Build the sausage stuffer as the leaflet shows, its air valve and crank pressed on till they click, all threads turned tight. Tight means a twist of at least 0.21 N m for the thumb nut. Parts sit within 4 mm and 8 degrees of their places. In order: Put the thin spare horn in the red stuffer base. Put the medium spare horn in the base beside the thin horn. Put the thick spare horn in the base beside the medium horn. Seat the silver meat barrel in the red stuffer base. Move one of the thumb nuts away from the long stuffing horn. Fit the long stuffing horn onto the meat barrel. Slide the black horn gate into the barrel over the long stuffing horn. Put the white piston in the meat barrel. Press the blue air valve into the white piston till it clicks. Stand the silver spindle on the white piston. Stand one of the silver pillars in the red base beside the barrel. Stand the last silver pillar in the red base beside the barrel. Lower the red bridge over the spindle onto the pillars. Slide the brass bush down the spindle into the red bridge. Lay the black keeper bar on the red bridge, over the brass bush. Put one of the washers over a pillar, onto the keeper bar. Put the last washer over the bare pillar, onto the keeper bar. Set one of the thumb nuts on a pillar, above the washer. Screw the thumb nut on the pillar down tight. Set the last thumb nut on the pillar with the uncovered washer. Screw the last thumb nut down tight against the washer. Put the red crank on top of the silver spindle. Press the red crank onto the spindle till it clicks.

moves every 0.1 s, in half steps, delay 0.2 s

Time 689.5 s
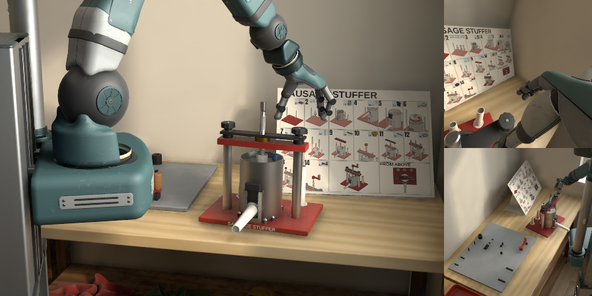C515 R544569597491594532596500528085t515496624i521596627m504596625e470467525

R429456560495474496500t500513500i500491499m500488500
R414480568497470497500t500513500i500490500m500488500
R406496567496470499500t500511500i500488500m500488500
R401500563496470499500t500510500i500488500m500495500
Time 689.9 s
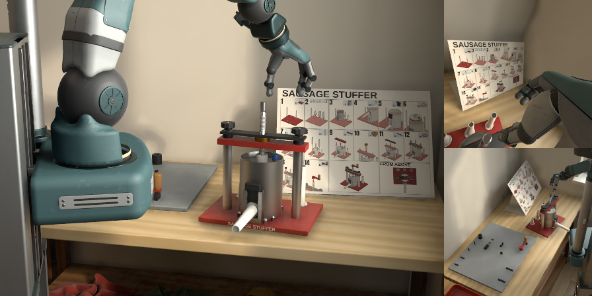C515 R534558606489595528591499542057t515511624i521585625m504582626e463464522

R398500560496468499500t500502500i500490500m500494500
R394500557497468497500t500502500
R392500552497468497500t500499500i500499500m500499500
R387502547497468497500t501507499i500496499m500498499
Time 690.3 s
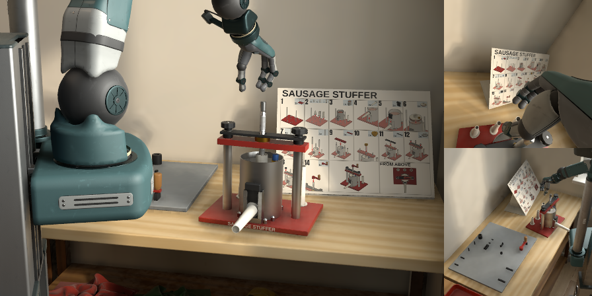C515 R517558616485596522581499558037t515521624i521573625m504573626e459464523

R384502542499470497500t500503500i501499500m500499500
R384500537499470497500t501507499i500494499m500496499
R383500533497468497500t500499500i500501500m500500501
R382500528497468497500m500501500
